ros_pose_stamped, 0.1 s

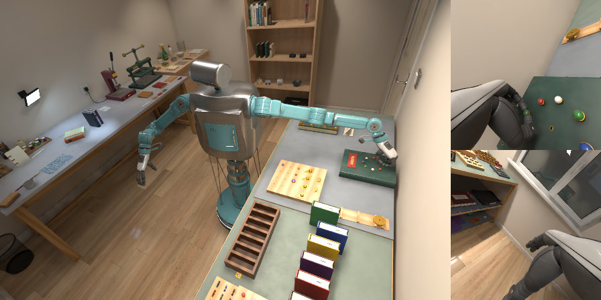R 465 -326 128, 0 0 -100, 100 0 0, 96, tips 15 -12 123, 21 106 124, 4 106 125. L 32 861 58, 2 3 -100, -59 -81 -3, 2, tips 19 -33 106, 18 -57 108, 7 -44 67. Base. Camera 1102 554 1014, -67 -38 -63, -37 92 -15
right_pose: {position: {x: 0.4645, y: -0.3257, z: 0.1283}, orientation: {x: 0.707, y: 0.707, z: 0.000, w: 0.000}}
right_gripper: {position: 0.0960}
right_thumb: {thumb_x: 0.0150, thumb_y: -0.0120, thumb_z: 0.1231}
right_index: {index_x: 0.0212, index_y: 0.1056, index_z: 0.1243}
right_middle: {middle_x: 0.0040, middle_y: 0.1063, middle_z: 0.1253}
left_pose: {position: {x: 0.0318, y: 0.8615, z: 0.0582}, orientation: {x: -0.951, y: 0.309, z: -0.002, w: 0.018}}
left_gripper: {position: 0.0023}
left_thumb: {thumb_x: 0.0185, thumb_y: -0.0331, thumb_z: 0.1065}
left_index: {index_x: 0.0184, index_y: -0.0573, index_z: 0.1079}
left_middle: {middle_x: 0.0066, middle_y: -0.0436, middle_z: 0.0674}
base: {forward: 0.0000, left: 0.0000, turn_left: 0.000}

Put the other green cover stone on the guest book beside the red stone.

right_pose: {position: {x: 0.4643, y: -0.3260, z: 0.1285}, orientation: {x: 0.707, y: 0.707, z: 0.000, w: 0.000}}
left_pose: {position: {x: 0.0314, y: 0.8616, z: 0.0516}, orientation: {x: -0.951, y: 0.308, z: -0.003, w: 0.017}}
left_gripper: {position: 0.0001}
left_thumb: {thumb_x: 0.0186, thumb_y: -0.0340, thumb_z: 0.1061}
left_index: {index_x: 0.0193, index_y: -0.0540, index_z: 0.1069}
left_middle: {middle_x: 0.0065, middle_y: -0.0437, middle_z: 0.0671}
base: {forward: -0.0001, left: 0.0001, turn_left: 0.000}
